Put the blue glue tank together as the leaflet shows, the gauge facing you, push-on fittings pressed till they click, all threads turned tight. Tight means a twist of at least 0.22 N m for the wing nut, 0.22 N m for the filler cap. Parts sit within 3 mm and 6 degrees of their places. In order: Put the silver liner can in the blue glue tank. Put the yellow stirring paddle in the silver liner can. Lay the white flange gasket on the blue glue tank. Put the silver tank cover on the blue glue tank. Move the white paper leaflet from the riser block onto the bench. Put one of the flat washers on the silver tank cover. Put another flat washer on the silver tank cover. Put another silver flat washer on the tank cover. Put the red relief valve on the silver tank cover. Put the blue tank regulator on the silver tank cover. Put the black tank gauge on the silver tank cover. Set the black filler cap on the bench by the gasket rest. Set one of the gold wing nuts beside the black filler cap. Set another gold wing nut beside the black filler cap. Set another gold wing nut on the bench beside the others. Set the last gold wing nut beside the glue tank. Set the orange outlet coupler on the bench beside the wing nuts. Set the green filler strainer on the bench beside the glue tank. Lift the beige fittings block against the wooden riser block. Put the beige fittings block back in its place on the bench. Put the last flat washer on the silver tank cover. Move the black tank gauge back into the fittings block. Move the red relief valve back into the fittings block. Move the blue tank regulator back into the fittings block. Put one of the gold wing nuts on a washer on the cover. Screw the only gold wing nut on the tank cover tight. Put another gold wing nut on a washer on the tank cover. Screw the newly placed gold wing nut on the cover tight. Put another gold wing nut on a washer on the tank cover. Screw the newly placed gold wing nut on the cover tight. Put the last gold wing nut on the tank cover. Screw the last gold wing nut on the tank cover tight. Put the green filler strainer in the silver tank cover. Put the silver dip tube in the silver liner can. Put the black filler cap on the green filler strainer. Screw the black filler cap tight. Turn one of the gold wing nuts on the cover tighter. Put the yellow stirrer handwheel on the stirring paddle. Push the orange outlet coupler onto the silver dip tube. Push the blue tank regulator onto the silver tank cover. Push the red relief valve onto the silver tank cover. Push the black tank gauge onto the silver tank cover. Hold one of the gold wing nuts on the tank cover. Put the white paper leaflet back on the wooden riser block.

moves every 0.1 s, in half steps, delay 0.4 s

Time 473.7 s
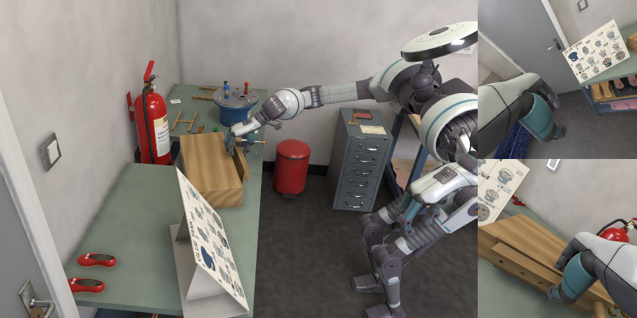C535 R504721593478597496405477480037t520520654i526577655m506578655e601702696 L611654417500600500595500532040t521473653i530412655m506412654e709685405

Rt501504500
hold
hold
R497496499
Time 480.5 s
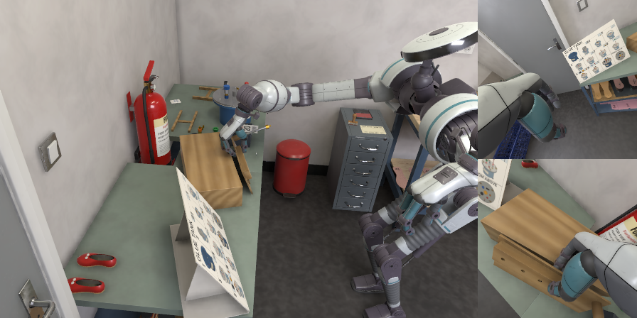C535 R505721594527596505406528482022t522528653i530570654m506570654e586692682 L611654417500600500595500532040t521473653i530412655m506412654e709685405

hold
R500500500
Rt501528492
hold
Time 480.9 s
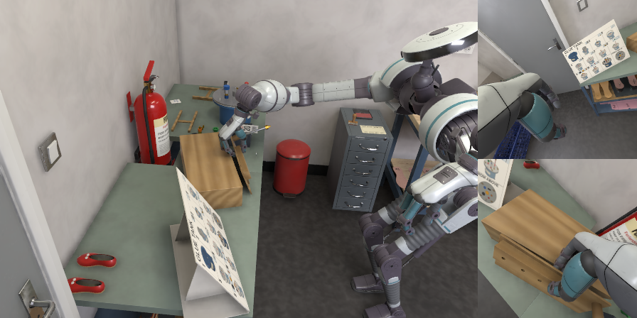C535 R504721594527596505406528480022t523528653i529570654m506570654e586692681 L611654417500600500595500532040t521473653i530412655m506412654e709685405

hold
R500498500
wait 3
Rt500528492
R500500500t500515497i500492497m500496498
Rt501500500i500499500m500499500
Rt500499500i500501500m500501500
hold
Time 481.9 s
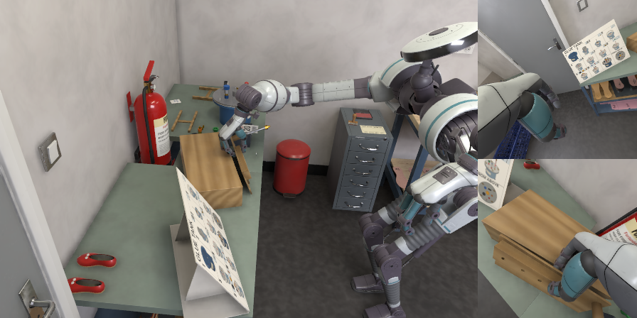C535 R504721594527596505406528480022t523528653i529570654m506570654e586692682 L611654417500600500595500532040t521473653i530412655m506412654e709685405

Rt500501500i500501500m500502500
Rt500500499i500501500
Rt500497499i500506500m500506500
Rt499497499i500512499m500513500
